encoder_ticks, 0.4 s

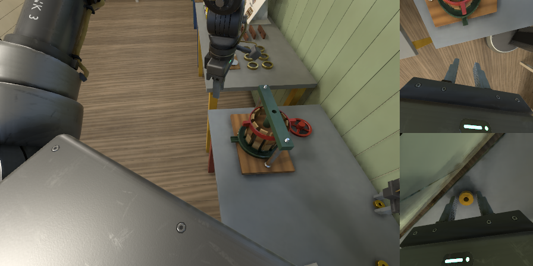R joints 86 44 -130 69 -48 9 -151, 552 -489 16, 3 -4 -100, -100 -3 -2, 44. L joints 120 23 -115 104 -70 23 85, 519 182 312, 0 -1 -100, -99 -10 0, 34. Torso joints 738. Base. Camera 114 34 683, 50 27 -82, 47 -88 0
3031,2545,566,2836,1497,2146,330,44,3409,2312,735,3230,1250,2314,3012,34,738,0,0,2048

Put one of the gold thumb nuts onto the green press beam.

3031,2545,566,2836,1497,2146,330,0,3409,2312,735,3231,1250,2314,3012,34,738,0,0,2048
